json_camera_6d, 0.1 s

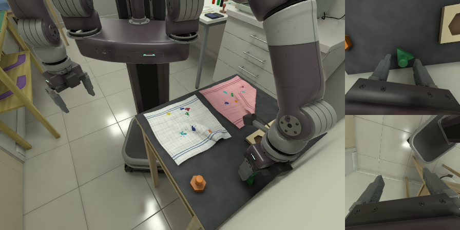R -330 -53 557, -2 68 73, 55 -61 57, 94. L 226 158 444, -2 67 74, 97 -16 16, 55. Base. Camera 1256, 2 -67 -74
{"right": {"position": [-0.330, -0.053, 0.557], "rotation": [-0.837, -0.411, 0.360, 0.546, -0.610, 0.575], "gripper": 0.094}, "left": {"position": [0.226, 0.158, 0.444], "rotation": [-0.224, -0.726, 0.650, 0.974, -0.156, 0.162], "gripper": 0.055}, "base": [0.000, 0.000, 0.000]}

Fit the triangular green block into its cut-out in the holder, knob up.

{"right": {"position": [-0.329, -0.052, 0.557], "rotation": [-0.837, -0.412, 0.360, 0.546, -0.610, 0.574], "gripper": 0.094}, "left": {"position": [0.227, 0.166, 0.453], "rotation": [-0.224, -0.731, 0.645, 0.974, -0.154, 0.164], "gripper": 0.055}, "base": [0.000, 0.000, 0.000]}
